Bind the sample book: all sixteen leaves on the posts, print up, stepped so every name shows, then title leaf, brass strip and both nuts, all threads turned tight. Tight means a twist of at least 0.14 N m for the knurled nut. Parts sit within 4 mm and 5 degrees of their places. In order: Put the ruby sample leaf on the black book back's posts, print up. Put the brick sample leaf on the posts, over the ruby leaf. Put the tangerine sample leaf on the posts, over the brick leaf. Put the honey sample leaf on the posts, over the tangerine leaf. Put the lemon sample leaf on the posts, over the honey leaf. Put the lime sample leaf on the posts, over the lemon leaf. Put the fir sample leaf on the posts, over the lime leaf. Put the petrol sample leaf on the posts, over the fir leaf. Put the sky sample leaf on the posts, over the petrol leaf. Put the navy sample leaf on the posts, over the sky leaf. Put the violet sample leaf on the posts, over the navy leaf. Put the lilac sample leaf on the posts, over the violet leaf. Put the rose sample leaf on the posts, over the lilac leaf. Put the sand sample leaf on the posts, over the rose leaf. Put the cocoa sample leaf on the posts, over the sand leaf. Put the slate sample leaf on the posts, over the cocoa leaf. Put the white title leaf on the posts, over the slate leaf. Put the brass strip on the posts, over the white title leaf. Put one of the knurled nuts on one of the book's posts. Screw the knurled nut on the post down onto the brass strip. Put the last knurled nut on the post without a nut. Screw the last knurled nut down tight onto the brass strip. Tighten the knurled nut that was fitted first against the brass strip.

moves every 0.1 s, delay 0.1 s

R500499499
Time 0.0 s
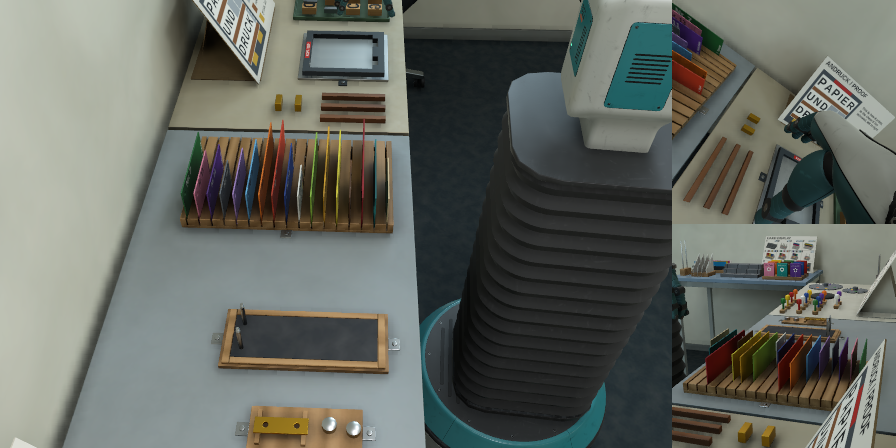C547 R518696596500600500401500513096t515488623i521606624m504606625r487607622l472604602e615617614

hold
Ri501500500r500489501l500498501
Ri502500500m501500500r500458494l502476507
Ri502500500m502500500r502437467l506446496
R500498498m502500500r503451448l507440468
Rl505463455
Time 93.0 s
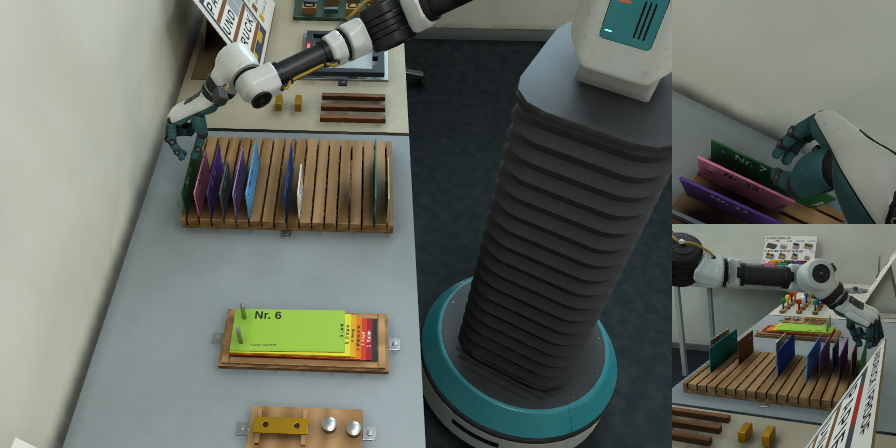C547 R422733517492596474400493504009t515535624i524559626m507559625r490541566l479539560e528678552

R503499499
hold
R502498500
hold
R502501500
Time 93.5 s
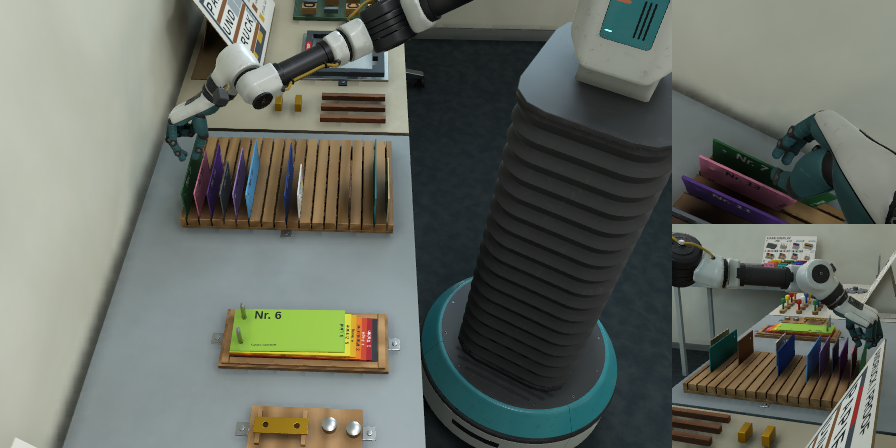C547 R423734517492596474400493505009t515535624i524559626m507559625r490541566l479539560e528678552

R502507500
R502512499
R501512500
R502508499
R502502500
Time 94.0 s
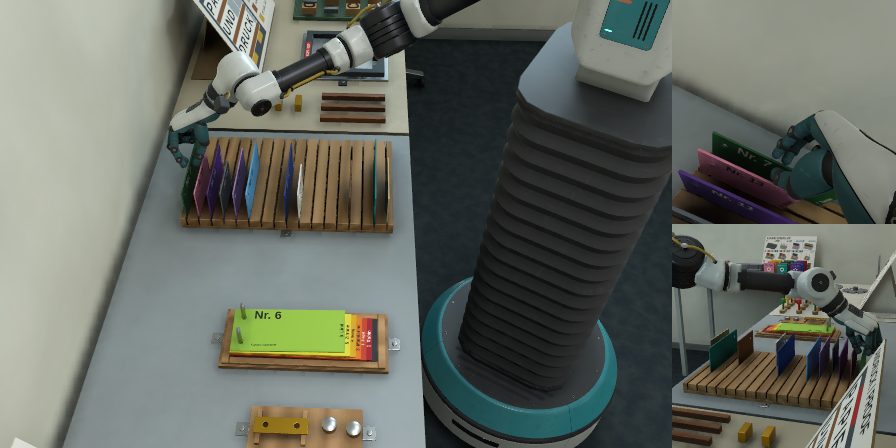C547 R422739517492596474400493505009t515535624i524559626m507559625r490541566l479539560e529680549

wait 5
R502497500
hold
hold
hold
Rt500504501i500494500m499496501
hold
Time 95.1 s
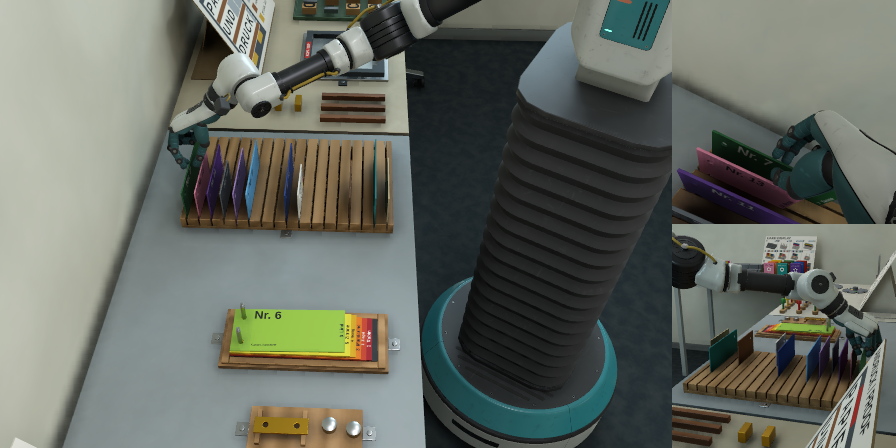C547 R422739517492596474400493505009t515535624i524559626m507559625r490541566l479539560e529680548

Rt500505500i500494500m500495500
Rt500505499
R502492500t501510497i499495498m500496498r500500499l500500499
R502482500t502517493i498492496m499494496r500500497l500500497
R502471497t503521491i497489495m499491495l501500497
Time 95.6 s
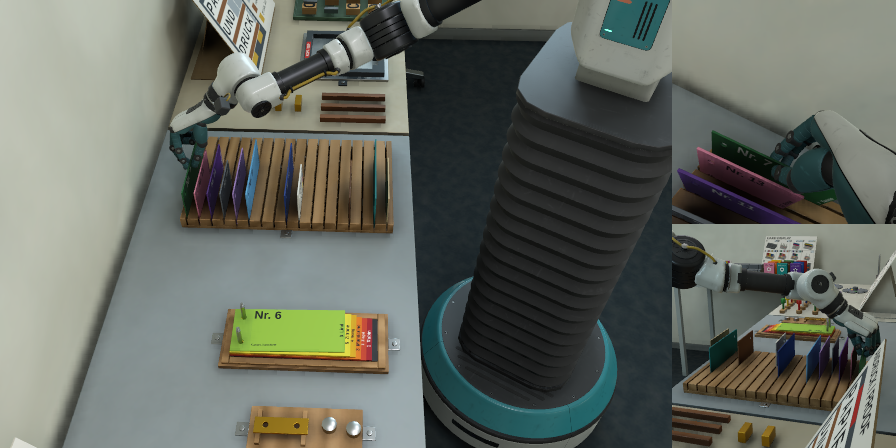C547 R423739517492596474400493505000t515539625i524553626m507554625r490541566l479539559e529680549

R502462491500500498500t502520492r500500497
R501458477r500500497l501501498
R499459459500500498500l500500498
R501467448500504496500r500500497l500500498
R505473444500511494500l500500498
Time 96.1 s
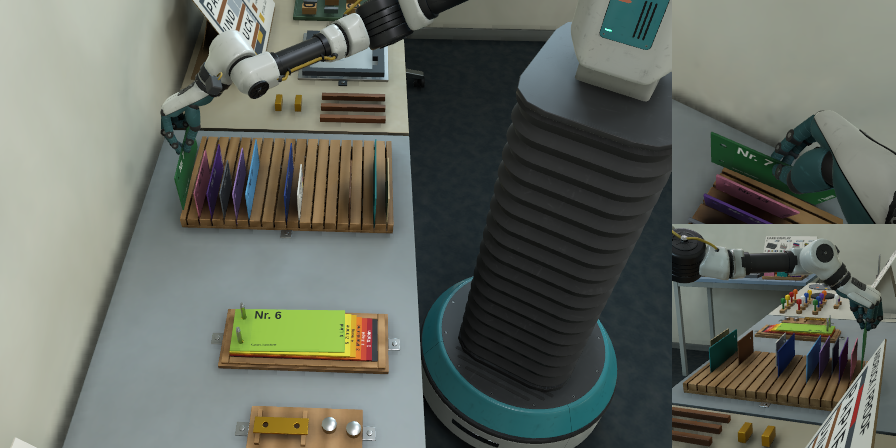C547 R422722508494596474400495505000t515540624i524553625m506553625r490541561l479540555e526676549

R516481448499520491500r500500497l500501498
R529486454498528488500
R540493460496532485500
R547497461494533483500r500501498l500501498
R551502460491532483500
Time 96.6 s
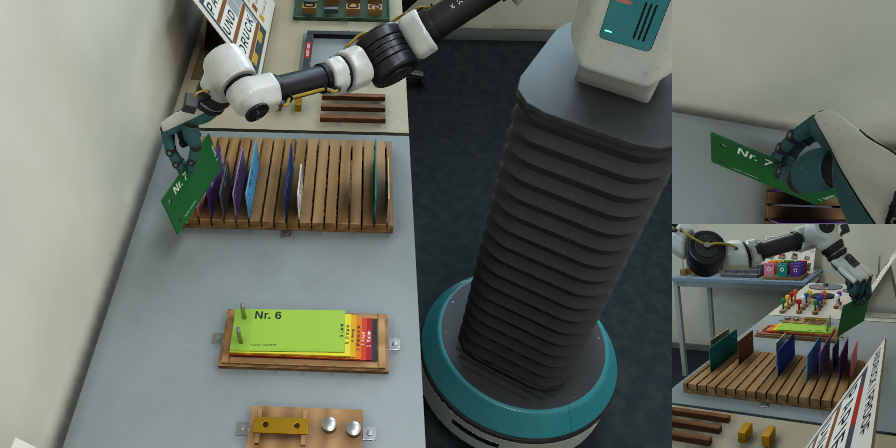C547 R432713482502596471410514541000t515540624i524553625m506553625r490540558l479541553e527678521

R554506458488532482500
R553510459486530482500t503519492r499502499
R551513459483529483500
R548517460480528484500
R544520462477526485500
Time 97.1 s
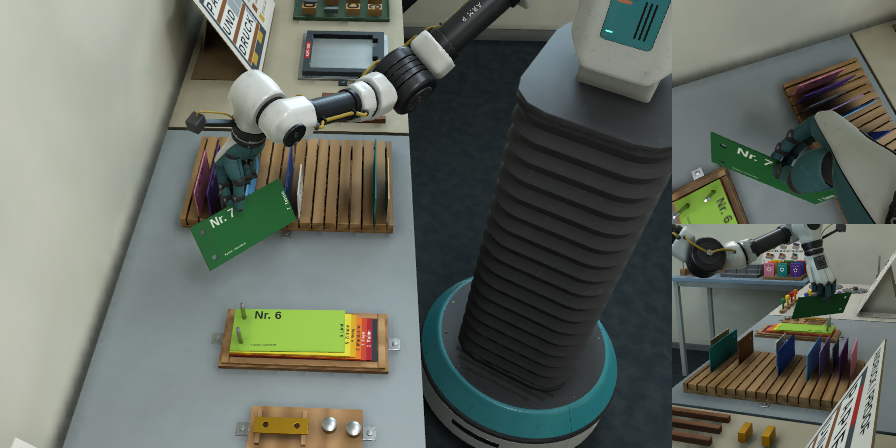C547 R458716459507585447452549573000t515540624i524553625m506553625r490543556l478542551e534683509

R538522464474524487500
R533525465472523488500
R526526469470521490500
R520527473469520492500
R514526478470518495500
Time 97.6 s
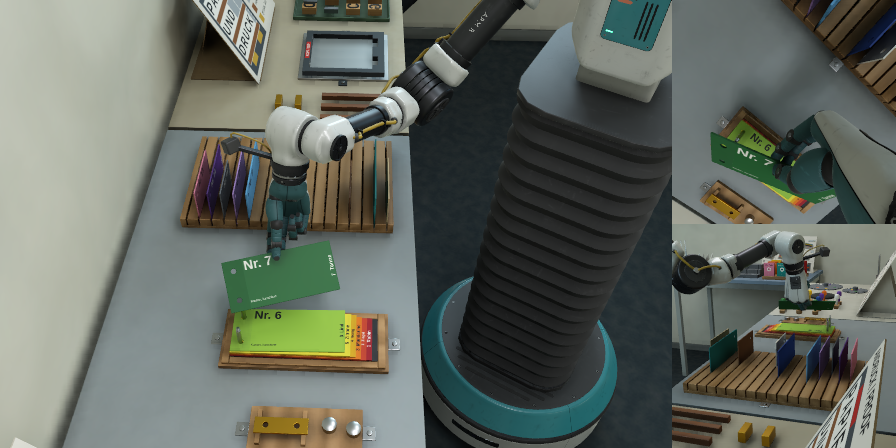C547 R475727439492552415495585553000t515540624i524553625m506553625r490543556l478542551e544694515

R510523484473514497500
R506519490477511498500
R504515494481509499500
R502509497487506500500
hold
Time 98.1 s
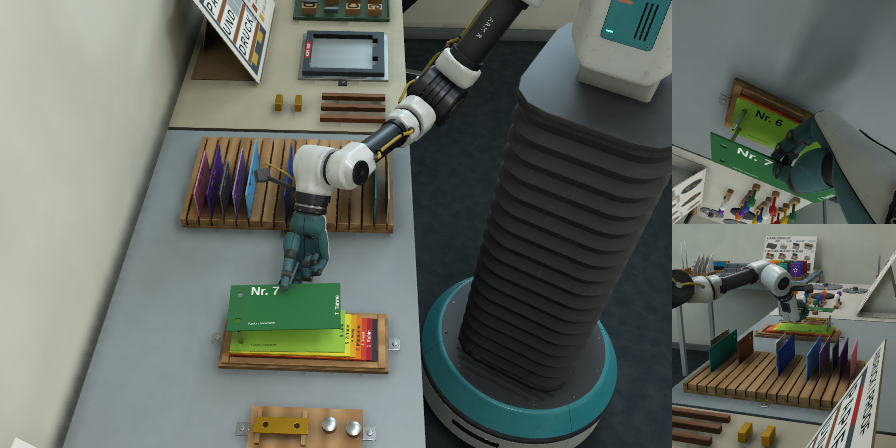C547 R478736430472513405508599511000t515540624i524553625m506553625r490543556l478542551e553702524

hold
hold
R502499501
R502500501499500500500
R501503501498501500500
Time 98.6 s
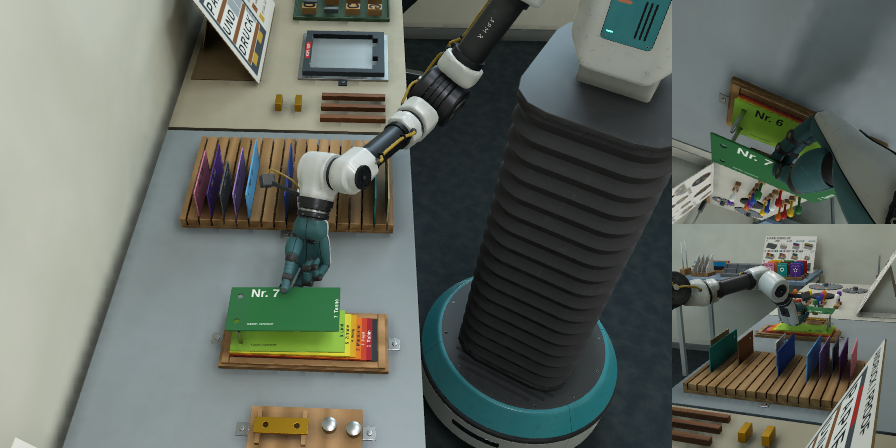C547 R478737430470508405508599506000t515540624i524553625m506553625r490543556l478542551e554703525

R501506501498501499500
R501507500498501499500
R501506500
R501506500
R502506500
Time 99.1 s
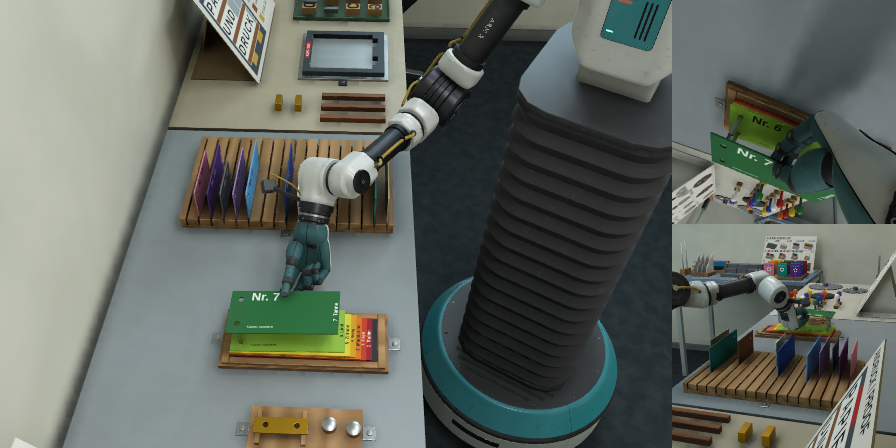C547 R478741430469506405510599503000t515540624i524553625m506553625r490543556l478542551e554703525

R502506500
R502505500
R501502500
hold
hold
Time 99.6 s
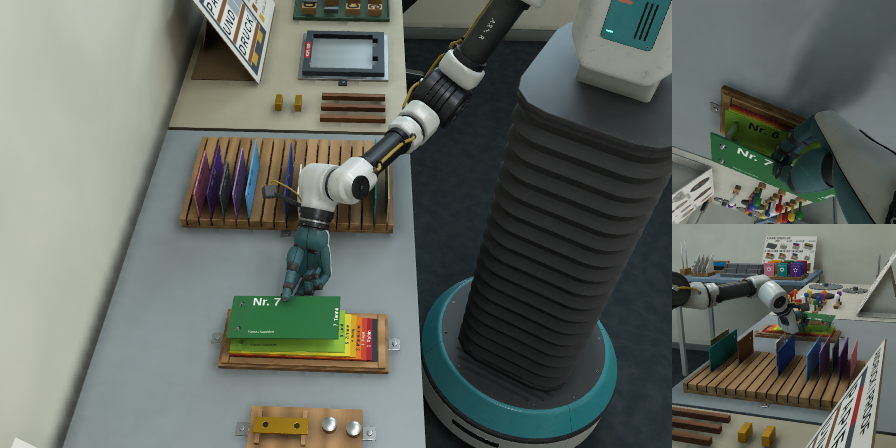C547 R478744430469506405509600503000t515540624i524553625m506553625r490543556l478542551e555703524

hold
hold
hold
R501499500
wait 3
R501502500t502515494i498491496m499493497
R501505500501500499500t502513496i498492497m499494498
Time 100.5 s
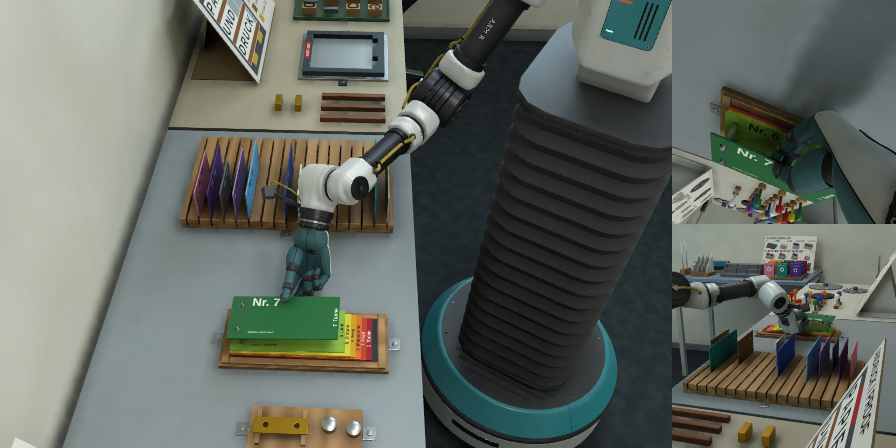C547 R478745430469506405509600503000t515540624i524553625m506553625r490543556l478542551e555703524

R501506500503500499500t502512496i498493497m500495498
R501505500506500498500t502511496
R501503500509500497500t503510496i499495498
R501501500510500497500t503510497m499495498
R501500500507500499500m499496498
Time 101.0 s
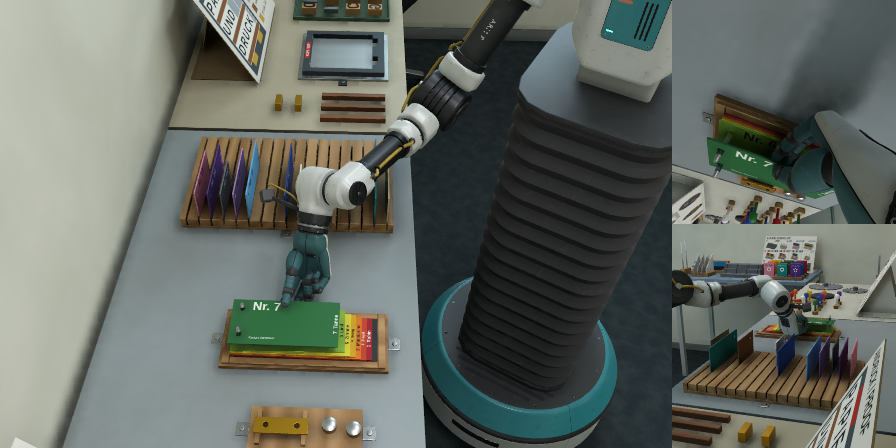C547 R478748430470516406513598512000t515539624i524552625m507553625r490543556l478542551e554702520

Rt502510497
Rm500498499
Ri499496499
hold
R502498500t501505498i499498499m500499499
R501497500t500499500i500500499m499500500
R501496500505500500500t500498500i500502500m500502500
